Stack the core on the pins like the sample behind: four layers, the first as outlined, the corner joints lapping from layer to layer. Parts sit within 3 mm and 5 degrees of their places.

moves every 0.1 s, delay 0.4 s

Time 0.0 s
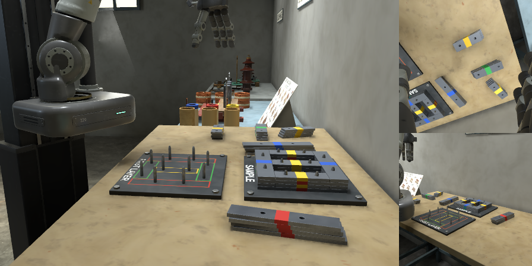C514 R510497578500600500560500580152t500408676i530590678m500590678r470590678e443419506

hold
B499500504
B495500515
B490500530
B485499544
R498500502 B481499556
R498500501 B478499563
B477499568
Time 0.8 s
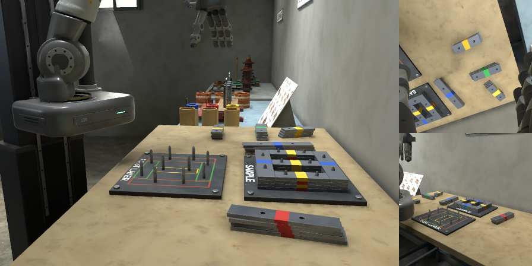C514 R505497584500600500556500583152t500408676i530590678m500590678r470590678e441419509

R499499500 B476498571
B477498571
R499500500 B478499564
B480499556
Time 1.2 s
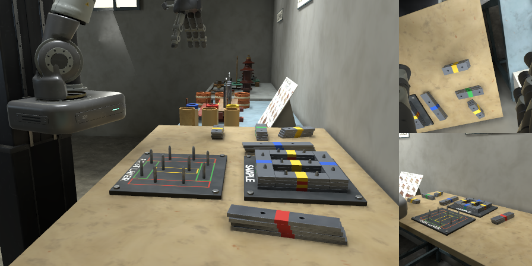C514 R480497608500600500540500592152t500408676i530590678m500590678r470590678e431419522

B484499548
B488499536
R502500499 B493500521
hold
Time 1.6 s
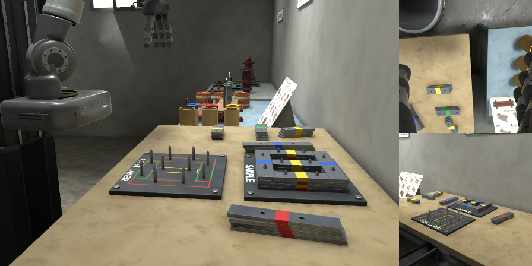C514 R448497628500600500520500598152t500408676i530590678m500590678r470590678e418419534

R503500499
R502500499
hold
hold
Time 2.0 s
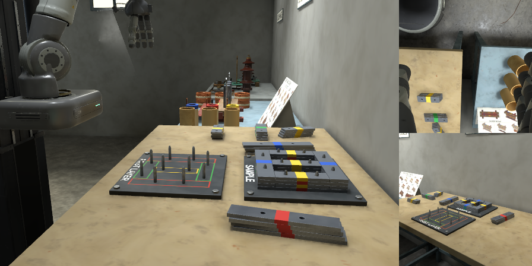C514 R436497634500600500513500599152t500408676i530590678m500590678r470590678e413419538

hold
R505502498500502500500t500501500i500499500m500499500r500499500
R510505496500504500500t500510500i500490500m500490500r500490500
R519510492500507500500t500512500i500488500m500488500r500488500
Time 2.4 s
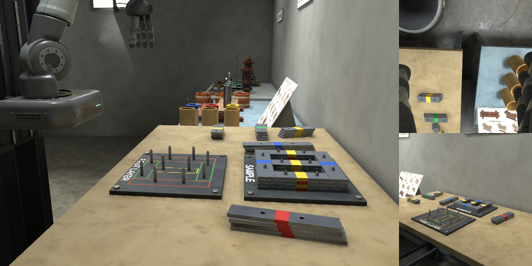C514 R437497633500600500513500599152t500408676i530590678m500590678r470590678e413419538

R528514489500510500500t500511499i500489499m500489499r500489499
R536517485500513500500t500508499i500490499m500490499r500490499
R542519482500515500500t500507500i500489500m500489500r500489500
R545519481500516500500t500506500i500488500m500488500r500488500
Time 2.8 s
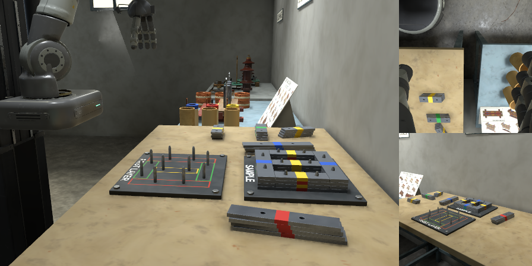C514 R441499631500600500519500598142t500416677i530581679m500581679r470581679e414419537

R545519482500517500500t500507500i500488500m500488500r500488500
R545519482500517500500t500507499i500488500m500488500r500488500
R545519482500517499500t500508499i500488500m500488500r500488500
R544519481500517499500t500509499i500488500m500488500r500488500
